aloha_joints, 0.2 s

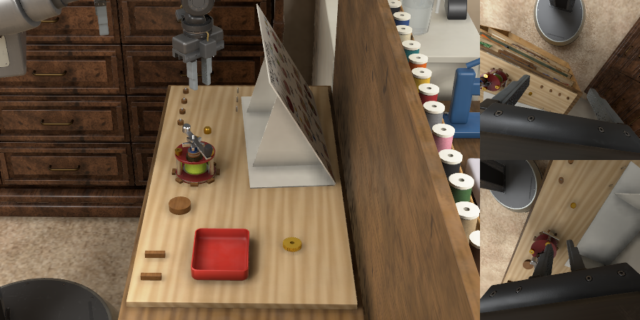R joints 108 15 -116 104 -65 12 -121, 504 -120 1060, 0 1 -100, 88 48 1, 27. L joints 112 8 -87 142 -76 18 -134, 307 77 1149, 0 0 -100, 0 100 0, 110. Torso joints 846. Base. Camera 243 -1721 1912, 18 82 -55, 98 -22 -1
[1.958, 0.145, -1.524, 2.472, -1.324, 0.313, -2.336, 1.00, 1.878, 0.260, -2.017, 1.811, -1.143, 0.201, -2.112, 0.24, 0.846, 0.000, 0.000, 0.000]

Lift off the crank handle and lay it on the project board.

[1.960, 0.146, -1.522, 2.474, -1.323, 0.316, -2.334, 1.00, 1.899, 0.398, -2.037, 1.946, -1.156, 0.162, -2.056, 0.24, 0.845, 0.000, 0.000, 0.000]
